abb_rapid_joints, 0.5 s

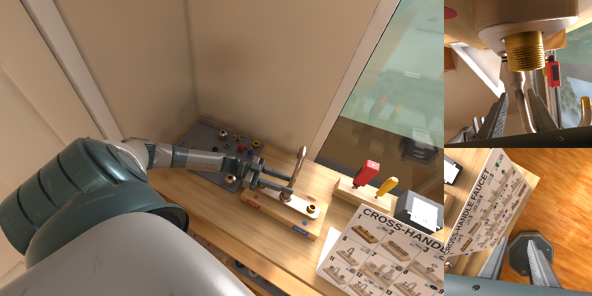R joints 103 58 -95 130 -81 90 -54, 463 -276 407, 0 0 -100, -82 -58 0, 40. L joints 19 48 -53 83 -11 44 -129, 567 182 156, 41 -91 0, 91 41 0, 40. Torso joints 872. Base. Head 47 48. Camera 108 58 815, 45 49 -75, 73 -68 0
T_ROB_R: MoveAbsJ [102.8,57.9,-95.1,129.6,-81.5,89.9,-53.8], vmax, fine, tool0;
T_ROB_R: g_MoveTo 39.5;
T_ROB_L: MoveAbsJ [19.3,47.8,-52.7,82.9,-10.8,43.7,-128.7], vmax, fine, tool0;
T_ROB_L: g_MoveTo 40.0;
Set_torso [872.1];
Set_base [0.0,0.0,0.0];
Set_head [47.3,48.1];

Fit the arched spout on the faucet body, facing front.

T_ROB_L: MoveAbsJ [17.0,51.5,-50.8,84.2,-9.5,46.3,-128.9], vmax, fine, tool0;
Set_base [-0.1,0.1,0.0];
